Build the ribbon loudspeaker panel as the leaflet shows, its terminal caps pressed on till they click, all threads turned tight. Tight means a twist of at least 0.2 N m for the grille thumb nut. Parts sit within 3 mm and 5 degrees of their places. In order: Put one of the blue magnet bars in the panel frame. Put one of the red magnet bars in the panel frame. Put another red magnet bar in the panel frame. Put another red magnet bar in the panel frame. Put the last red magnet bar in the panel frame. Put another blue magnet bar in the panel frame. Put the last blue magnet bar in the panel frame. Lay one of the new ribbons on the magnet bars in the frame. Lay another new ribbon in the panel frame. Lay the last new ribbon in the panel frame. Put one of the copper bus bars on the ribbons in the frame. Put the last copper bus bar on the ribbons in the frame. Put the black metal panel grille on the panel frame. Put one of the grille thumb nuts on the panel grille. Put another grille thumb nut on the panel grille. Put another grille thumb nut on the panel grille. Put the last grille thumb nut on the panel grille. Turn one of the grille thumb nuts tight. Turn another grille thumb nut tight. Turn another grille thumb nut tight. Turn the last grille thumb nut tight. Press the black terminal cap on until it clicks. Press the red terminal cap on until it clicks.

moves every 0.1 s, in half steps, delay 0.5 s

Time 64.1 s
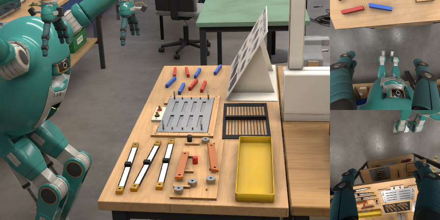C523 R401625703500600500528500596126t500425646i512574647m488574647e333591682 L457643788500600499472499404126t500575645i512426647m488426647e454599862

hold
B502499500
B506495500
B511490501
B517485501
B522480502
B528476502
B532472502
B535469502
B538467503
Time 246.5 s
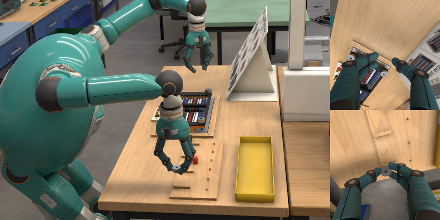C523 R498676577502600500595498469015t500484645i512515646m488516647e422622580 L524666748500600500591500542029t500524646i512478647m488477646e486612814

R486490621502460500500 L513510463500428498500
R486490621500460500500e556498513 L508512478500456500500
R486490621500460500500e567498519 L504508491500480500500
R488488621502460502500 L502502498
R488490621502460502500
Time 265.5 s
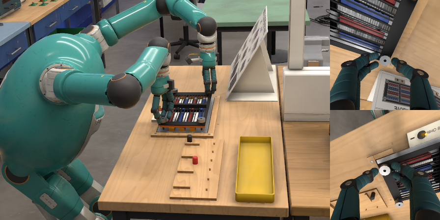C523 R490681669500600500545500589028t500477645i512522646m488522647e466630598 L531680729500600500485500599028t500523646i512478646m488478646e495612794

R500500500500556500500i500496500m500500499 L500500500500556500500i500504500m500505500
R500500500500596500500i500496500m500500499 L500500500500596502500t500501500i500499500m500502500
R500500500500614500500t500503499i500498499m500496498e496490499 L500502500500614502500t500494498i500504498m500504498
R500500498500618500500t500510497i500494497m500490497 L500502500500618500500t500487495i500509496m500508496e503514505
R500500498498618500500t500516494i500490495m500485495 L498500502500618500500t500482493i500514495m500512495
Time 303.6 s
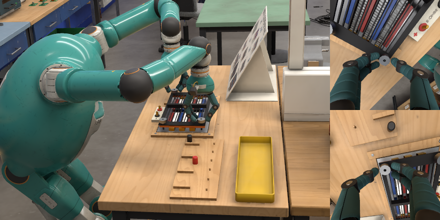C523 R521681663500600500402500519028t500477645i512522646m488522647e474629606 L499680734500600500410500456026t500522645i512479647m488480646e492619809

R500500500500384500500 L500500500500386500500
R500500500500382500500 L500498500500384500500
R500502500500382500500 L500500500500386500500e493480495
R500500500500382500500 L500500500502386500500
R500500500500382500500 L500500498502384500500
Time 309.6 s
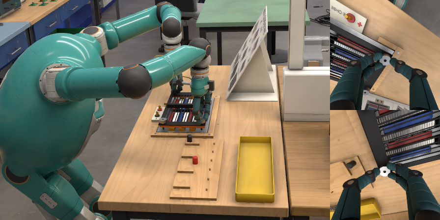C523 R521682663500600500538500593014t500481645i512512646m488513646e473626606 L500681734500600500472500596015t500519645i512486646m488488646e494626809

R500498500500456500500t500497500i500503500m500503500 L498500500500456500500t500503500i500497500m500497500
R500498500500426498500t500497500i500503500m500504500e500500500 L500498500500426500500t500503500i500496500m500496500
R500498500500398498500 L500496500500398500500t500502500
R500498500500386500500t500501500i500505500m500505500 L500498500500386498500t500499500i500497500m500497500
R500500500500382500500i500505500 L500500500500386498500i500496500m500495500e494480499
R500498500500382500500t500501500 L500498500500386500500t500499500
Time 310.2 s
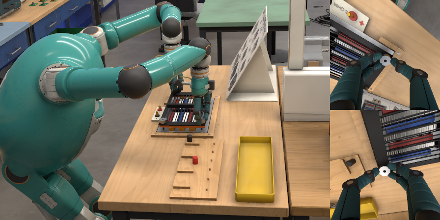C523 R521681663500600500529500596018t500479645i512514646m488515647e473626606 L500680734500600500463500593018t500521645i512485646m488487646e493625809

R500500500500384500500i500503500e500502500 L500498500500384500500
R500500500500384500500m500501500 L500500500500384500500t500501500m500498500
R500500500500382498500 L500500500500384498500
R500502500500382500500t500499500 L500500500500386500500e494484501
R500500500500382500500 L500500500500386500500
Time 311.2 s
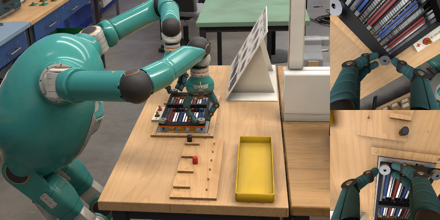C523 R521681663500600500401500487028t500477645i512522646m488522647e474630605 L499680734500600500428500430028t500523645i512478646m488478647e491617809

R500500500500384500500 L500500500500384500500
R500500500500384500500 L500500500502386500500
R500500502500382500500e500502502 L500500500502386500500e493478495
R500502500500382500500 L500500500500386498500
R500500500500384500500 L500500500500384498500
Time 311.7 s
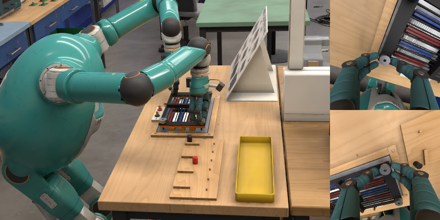C523 R521681663500600500466500406029t500477645i512522646m488522647e474632605 L499680734500600500527500404028t500523645i512478646m488478647e490613808

R500500500500384500500 L500500500500384500500
R502500500500382500500 L502498500500386500500e493480493
R500500498500382500500 L500500500500386500500
R500500500500384500500e500500500 L500500500500384500500
R500500500500384500500 L500500500500384500500
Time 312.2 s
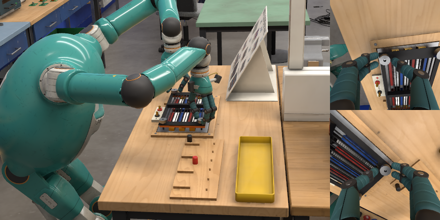C523 R521681663500600500568500427029t500477645i512522646m488522647e474633605 L499680734500600500598500478028t500523645i512478646m488478647e488608807

R500498500500392500500 L500500500500394500500e490476492
R500500500500432500500 L500500500500434500500
R500500500500474500500 L500500500502476500500
L500500500
L500500500500500500500
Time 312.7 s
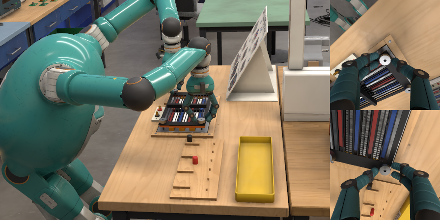C523 R521681663500600500597500526029t500477645i512522646m488522647e475635606 L500680734500600500566500575028t500523645i512478646m488478647e486604806

Rt500504500i500497500m500495500 Lt500497500i500504500m500504500
R498502500500504500500i500496500 L498502500500504500500t500496500i500505500m500505500
R498504500500506500500t500504500m500495500 L498504500500506500500m500505500
R500504500500506500500t500499500i500496500m500495500 L500504500500506500500t500501500i500505500m500505500
R500502502500508500500i500496500m500495500 L500502498500508500500i500505500m500505500
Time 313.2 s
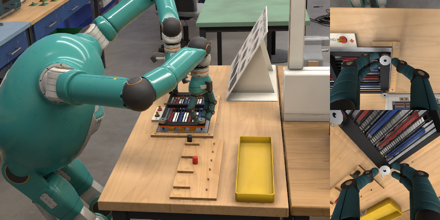C523 R521681663500600500570500571029t500477645i512522646m488522647e475636606 L500680734500600500520500598028t500523645i512478646m488478647e485600804

R500502502500510500500i500496500m500499500 L500500498500510500500i500505500m500505500
R500500500500520500500i500496500 L500500500500518500500i500501500m500505500
R500500498500554500500i500496500 L500500502500554500500i500501500m500501500
R500500498500590500500i500496500 L500500502500590500500t500493498i500506498m500505498
R500500500500606500500t500503500i500499500m500496499 L498500502500606502500t500486495i500511495m500510495
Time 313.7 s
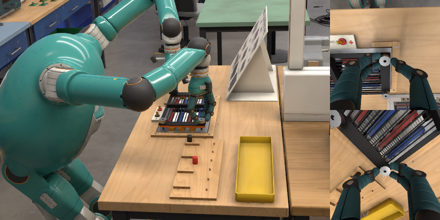C523 R521681663500600500573500568021t500479645i512517646m488516647e475636606 L499681734500600500524500597020t500521645i512484647m488484647e485601804

R500500500500610500500t500510497i500495498m500491497 L498500500500608502500t500483493i500515494m500513494e507518505
R500500498500612500500t500516494i500490496m500486495e498490498 L500500500500606500500t500484494
R500500498500612500500t500517493i500488495m500485494 L500500500500608500500t500484494m500513495
R500500498500610500500i500487495m500484494 L500498500500608500500t500487496i500512496m500511496e505514505
R498500498500612500500m500483494 L500500500500610502500t500489496i500510496m500509496
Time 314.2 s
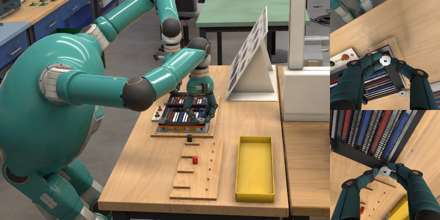C523 R521681664500600500597500525020t500478645i512512646m488517647e475636606 L499681734500600500567500574017t500520645i512486647m488487647e486603805

R498500498500612500500m500484494 L500500500500610500500i500510496m500509496
R496500501500610502500 L500500500498608500500t500488496i500511496m500511496e503514505
R496500501500610502500 L500500500498608500500t500486495i500513495m500512495
R496500501500612500500e498486500 L500500500500610500500t500484494i500514494m500513494
R496500501500610500500 L500500500500610500500m500514494
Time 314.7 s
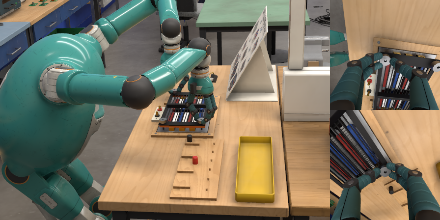C523 R521682664500600500571500430015t500482645i512511646m488515647e475634606 L499681734500600500599500483015t500519645i512487647m488488646e488608806

R495500503500610502500 L500500498500608502500t500485494
R496500503502610502500 L500500498500608502500e504510501
R497500505502610500500 L500500498498608500500
R497500505500610500500 L500500498498610500500
R497500505500610502500 L500500498500610500500
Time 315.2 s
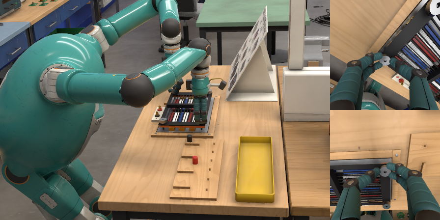C523 R521682663501600499476500403014t500481645i512511646m488515647e474632605 L499681734500600500537500407014t500518645i512487647m488488646e489612808

R497500507500610500500 L500500498500608500500e504512501
R499500506500610500500 L500500498500608502500
R499500506502610500500e500490502 L500500498498610502500
R499500506502610500500 L500500498498608502500
R501500506500610500500 L500500498500608502500e504512501
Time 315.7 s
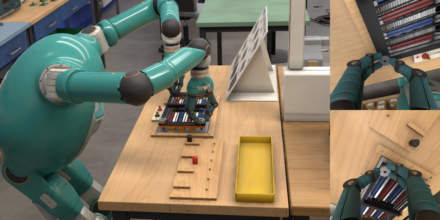C523 R521682663500600499404500471014t500481645i512511646m488514647e474631605 L499681734500600500441500419014t500518644i512487646m488488646e491617808

R501500504500612500500e501490504 L500500498500610500500
R503500504500610500500 L498500498500608500500
R503500504502610500500 L498500498500608502500
R503500504500612500500 L498500498500610502500e504510497
R502500502500604500500 L498500498500602502500
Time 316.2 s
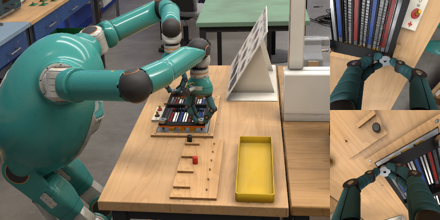C523 R521682663500600500426500567014t500481645i512511646m488514647e473629605 L500681734500600500400500507014t500519645i512487646m488488646e492621809

R502498502500564498500 L498500498500564502500
R502500500500524498500
R502500500 L498500500500504500500
hold
Rt500513495i500491496m500489495 Lt500488495i500511496m500510496
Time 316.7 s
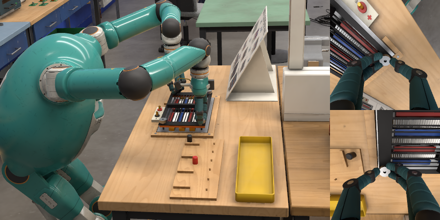C523 R520682663499600500519501598014t500481645i512510646m488514647e473627606 L500681734501600500453500588014t500519645i512487646m488488646e493624809

R502500500500496500500t500504499i500497499m500496499 L498500498500496502500t500496499i500504499m500503499
R502500500500488500500t500499500i500501500m500501500 L498500498500490500500t500501500i500499500m500499500
R502498500500474500500t500498500i500502500m500502500 L498500500500474500500t500502500i500498500m500498500
R502498500500456500500t500497500i500503500m500503500e500496502 L498498500500454500500t500503500i500497500m500497500
R500498500500424500500t500496500i500504500m500504500 L500498500500426500500t500504500i500496500m500497500
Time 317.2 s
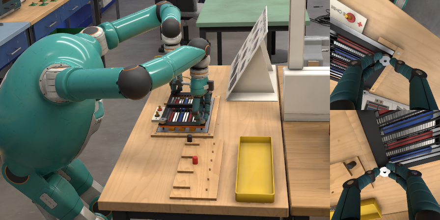C523 R521682663500600500538500592014t500481645i512510646m488514647e473627605 L500681734500600500471500596014t500519645i512487646m488488646e493625809

R500498500502398500500m500504500 L500498500500400500500t500503500i500496500e496484499
R500500500500386500500t500500499 L500498500500388500500t500499500
R500498500500382500500t500502500i500506500m500504500 L500498500500386498500t500497500i500499500
R500498500500382500500e500502500 L500498500500384498500e494482501
R500500500500382500500 L500500500500384500500t500499500i500497500m500496500
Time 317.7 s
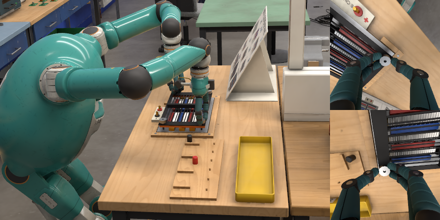C523 R521681663500600500513500599021t500477645i512514646m488517647e473626606 L499681734500600500447500585021t500522645i512484647m488484647e493624809

R500500500500382498500 L500500500500386500500t500501500
R500502500500384500500i500501500 L500500500500386500500e494482499
R500500500500382500500i500501500 L500500502502384498500m500498500
R500500500500384500500t500499500 L500500500502386498500t500501500
R500500500500382500500e500502498 L500500500500386500500e496486499
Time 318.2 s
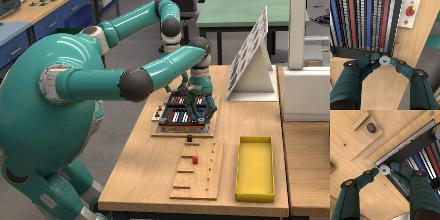C523 R521681663500600500419500559027t500477645i512520646m488522647e473628606 L499680734500600500400500497023t500521645i512481647m488482647e492621809

R500500500500382500500 L500500500500384500500
R500498500502384500500 L500498500500386498500e493480497
R500500500502382500500 L500500500500386498500
R500500500500382500500 L500500500500386500500
R500502500500384500500 L500500500500386500500e493480495
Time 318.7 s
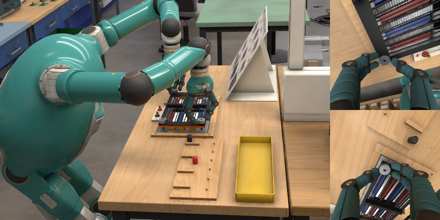C523 R521681663500600500410500456028t500477645i512522646m488522647e474631605 L499680734500600500455500411028t500523645i512478647m488478647e491616808

R500500502500384500500e500500500 L500500500500384500500
R500500500500382498500 L500500500500384500500
R500498500500382498500 L500500500502386500500
R500500500500382500500 L500500500502386500500
R500500500500384500500 L500500500500386498500e491480496
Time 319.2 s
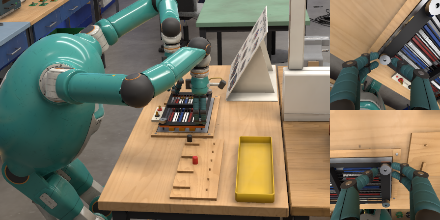C523 R521681663500600500498500400029t500476645i512522646m488522647e474633605 L499680734500600500556500417028t500523645i512478647m488478647e490612808

R500500500500384500500 L500500500500386498500
R500500500500382500500e500500500 L500498500500386500500
R500500500500384500500 L500500500500386500500
R500500500500384500500 L500500500500384500500e490478492
R500502500500390500500 L500500500500392500500
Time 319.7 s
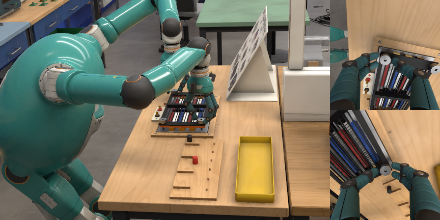C523 R521681664500600500588500453029t500476645i512522646m488522647e474634605 L499680734500600500600500510028t500523645i512478647m488478647e488608806

R500500500500430500500 L500498500500432500500
R500500500500474500500 L500500500
hold
L500500500500500500500
hold
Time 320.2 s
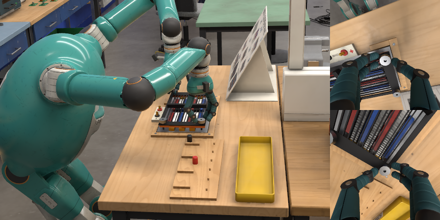C523 R521681664500600500583500555029t500476645i512522646m488522647e475635606 L499680734500600500540500592028t500523645i512478647m488478647e486602805

Rt500504500i500496500m500495499 L500500500t500497501i500504500m500505500
R500502498500504500500m500494499 L500502500500504500500t500496501i500505500
R502504498500506500500t500504500i500496500m500495500 L498504500500506500500t500496500i500505500m500505500
R502504498500506500500t500499500i500496500m500496500 L498504498500508500500t500499500i500505500m500506500
R502502500500506500500t500499500i500496500m500496500 L500502498500508500500i500505500m500506500
R500500500500510500500i500496500m500495500 L500502500500510500500i500505500m500506500
R500500500500520500500i500496500m500495500 L500502500500520500500i500505500m500500499
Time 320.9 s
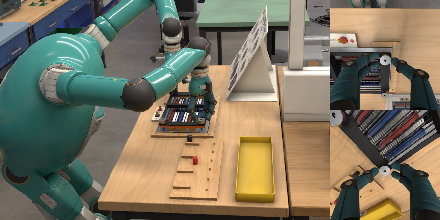C523 R521681663500600500570500571027t500477645i512521646m488522647e475636606 L499680734500600500520500598027t500523645i512479647m488479647e485601804

R500500500500554500500i500495500m500501500 L500500500500556500500t500492497i500504498m500506497
R500500500500588500500t500507498i500496498m500494498 L500500502500594500500t500479491i500513494m500515493e506514507
R500500498500604500500t500519492i500487494m500485493 L500500502500614500500t500468484i500522489m500524489
R500500498500608500500t500529486i500480490m500477489 L500500500500618500500t500467481i500525487m500527487
R500500498500610502500t500531483i500477488m500475487e498490498 L500500500500618500500t500468482e507518505
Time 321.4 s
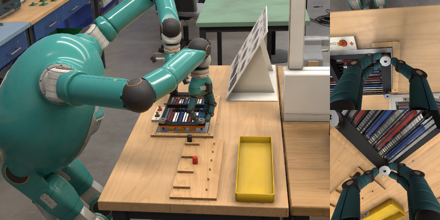C523 R521682663500600500575500567020t500478645i512515646m488515647e475636605 L499681734500600500528500596018t500521646i512486647m488486647e485601805

R498498498500608500500t500531483i500476488m500475487 L500498500500616502500
R498498498500610500500 L500498498500618502500
R498498500500610500500 L500498498500620500500e507516503
R498498500500610500500 L500498498500620500500
R498498500500608500500 L500500498500618500500e505514505
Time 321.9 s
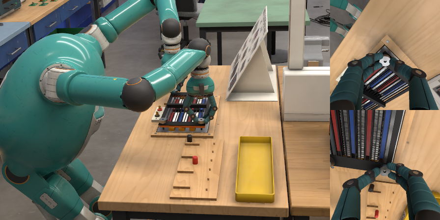C523 R521682663500600500600500496014t500481644i512512646m488513646e475636605 L499681734500600500589500545013t500518645i512488646m488488646e487606806

R498498500500608502500 L500500498498618500500
R498498500500610502500 L500498498498618500500
R498498500500610500500e498488500 L500498498500618500500e505514503
R498498502500608500500 L500500498500618500500
R498498502500608500500 L500498498498618500500e504512499
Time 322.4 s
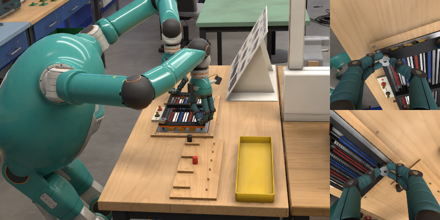C523 R521682663501600500549500413013t500482644i512512645m488513646e474634605 L499681734500600501580500441013t500518645i512488646m488487646e489610807

R498498502502608500500 L500498498498618502500
R498498502502608500500 L500498498500618500500
R498498502500610500500 L500498498500618500500e504512501
R498498502500610500500 L500498498498618502500
R500498502500602500500 L500498498498610502500
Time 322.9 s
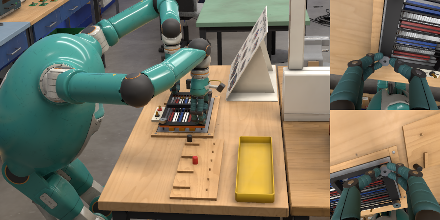C523 R521682663500600499452500412013t500482644i512512645m488513646e474632605 L500681734500600500484500401013t500517645i512488646m488487646e491615808

R501498504500564500500 L500498498498570500500
L500498498500526500500
hold
hold
hold
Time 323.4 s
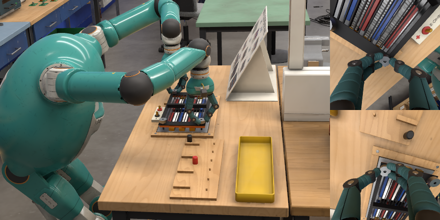C523 R521682663500600500400500495013t500482644i512512645m488513646e474631605 L499681734500600500405500470013t500518645i512488646m488487646e492619808

hold
R500498502502530500500 L500498498498530500500
R500498502502562500500 L500498498498560500500e500502500
R501498504500572500500 L500498498500572502500
R501498504500568500500e502490502 L500498498500570502500
R502498502500544500500 L500498498500544500500
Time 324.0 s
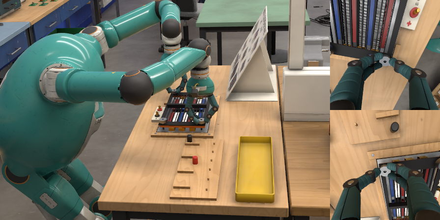C523 R521682663500600499403500523013t500482644i512512645m488513646e474630605 L499681734500600500400500501013t500518645i512488646m488487646e492621808

L500498498500516500500
hold
hold
R500498502500530498500 L500498498498530500500
R502498502500562498500 L500498498498562500500
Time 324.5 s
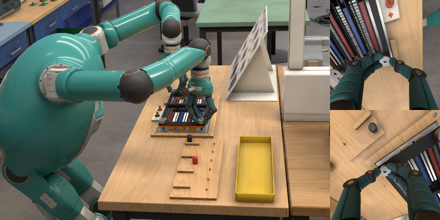C523 R521682663499600500427500569013t500482644i512512645m488513646e473629605 L499681734500600500414500551013t500518645i512488646m488487646e493622808

R502498502500574500500 L500498498500574502500
R502498502500570500500 L500498498500570502500e503506495
R502498502500544500500 L500498498500544500500
hold
hold
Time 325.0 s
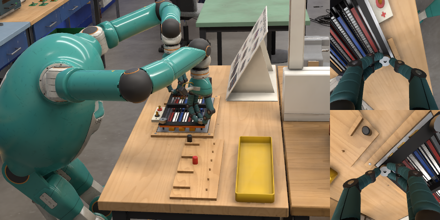C523 R521682663500600500441500581013t500482644i512512645m488513646e473629605 L499681734500600500424501566013t500518645i512488646m488487646e493623809

hold
R502498502500540498500e498492500 L500498498500530502500
R502498502500572498500 L500498498500558502500
R502498502500554500500 L500498498500544500500
hold
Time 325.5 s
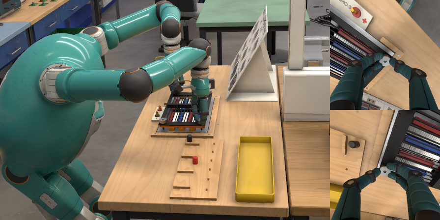C523 R521682663499600500478500597013t500482644i512512645m488513646e473629605 L499681734500600500456500590013t500518645i512488646m488488646e493625809

hold
R502498500502502498500
hold
hold
L500498498500498502500t500476489i500519491m500520491
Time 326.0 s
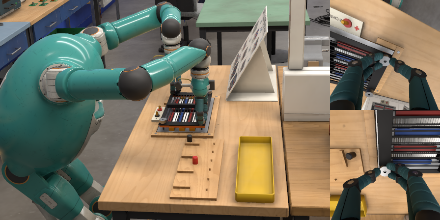C523 R521682663499600500512500599013t500482644i512511645m488513646e473627605 L499681734500600500483500598013t500518645i512488646m488488646e493626809

L500498498500496502500t500491497i500507497m500507497
L500498498500496500500t500501500i500499500m500499500
L498498500502496500500t500502500i500498500m500498500
L498500500500494500500t500502499i500497500m500497500
L500500500500492500500t500503500i500496500m500496500
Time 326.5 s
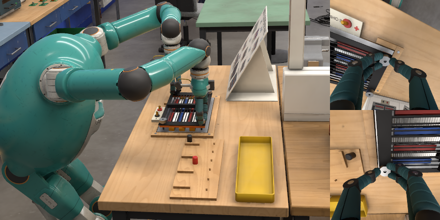C523 R521682663500600500512500599013t500482644i512511645m488513646e473628605 L499681734500600500482500598013t500518645i512488646m488488646e493626809

L500500500500478500500t500504500i500492500m500492500
L500498500500458500500m500492500e498490498
L500498500500432500500t500500501m500495500
L500498500500412500500t500499500m500499500
L502498500500402500500e496482499
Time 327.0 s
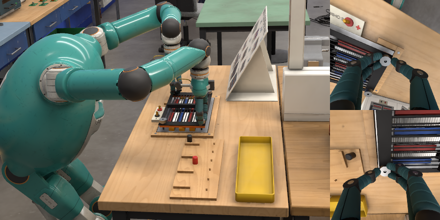C523 R521682663500600500512500599013t500482644i512511645m488513646e473627605 L499681734500600500478500597020t500522645i512485646m488485647e494626809

L502500502500400500500
L500500502500400498500
L498500500502398500500e497486496
L500498500500398500500
L502500500500406498500
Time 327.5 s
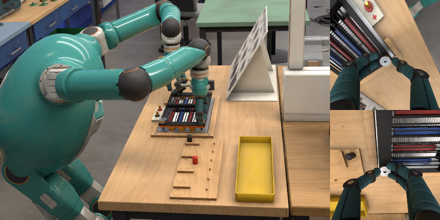C523 R521682663500600500512500599013t500482644i512511645m488513646e473628605 L499680733500600500428500570029t500524646i512478646m488477647e493624808

L500502500500442500500
L500500500500480500500
L500500500500496500500
hold
Lt500496500i500504500m500504500
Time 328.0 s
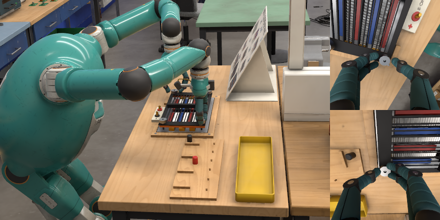C523 R521682663500600500512500599013t500482644i512511645m488513646e473627605 L499680734500600500401500483029t500524645i512478646m488478647e492620808

L500502502t500495500m500505500
L500504502t500495500i500504500m500505500
Lt500495500i500505500m500505500
Lt500501500m500505500
Lt500501500i500505500m500505500
L502502502500502500500t500492497i500504498m500505498
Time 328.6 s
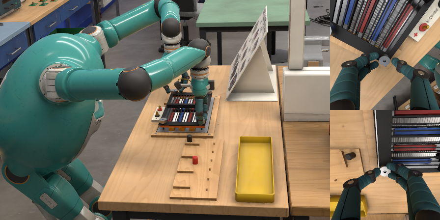C523 R521682663500600500512500599013t500482644i512511645m488513646e473627605 L499680733500600500406500466027t500523645i512479646m488478647e492619808

L500502500500504500500t500478491i500513495m500513494
L500500500500508500500t500468483i500521490m500522489
L502500500500520500500t500467481i500523489m500524488e498496502
L502500500500528500500i500524488m500525488
L502498500500536500500i500523489
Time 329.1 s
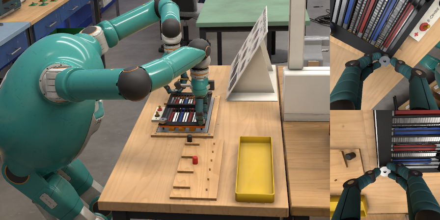C523 R521682663500600500512500599013t500482644i512511645m488513646e473627605 L499681734500600500406500467019t500520646i512484647m488484647e492619809

L502498500500538500500m500524488
L502498500500524500500
L502498500500510500500
hold
hold
